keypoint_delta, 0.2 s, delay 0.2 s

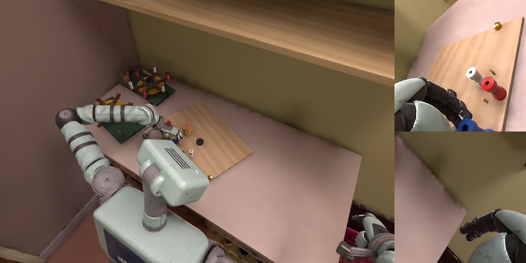R 360 587 126, 0 100 0, 53 0 84, 81, tips 13 -10 103, 18 89 104, 3 90 105. L -136 855 608, 1 100 0, -100 1 3, 16, tips 13 -25 104, 20 -54 105, 5 -54 105. Base. Camera 919, -2 79 61, 100 3 0

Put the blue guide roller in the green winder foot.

R500500500 L499496500514501500485501501t501491498i499504499m500504499 B500500500
